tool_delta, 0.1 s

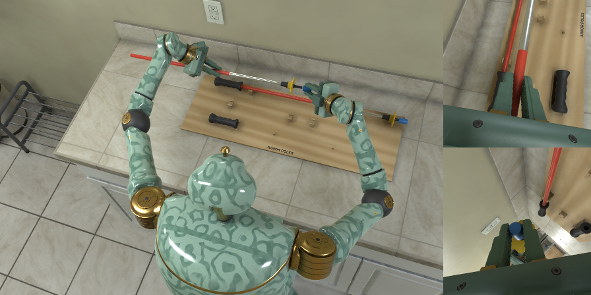R 131 1321 951, -52 39 76, -17 82 -54, 18. L -185 1322 1061, 69 72 -4, -31 25 -92, 12. Base. Camera 1523, -11 87 49, 99 13 0

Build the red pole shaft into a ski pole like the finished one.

R496500503500500500482 L500500500500500500488
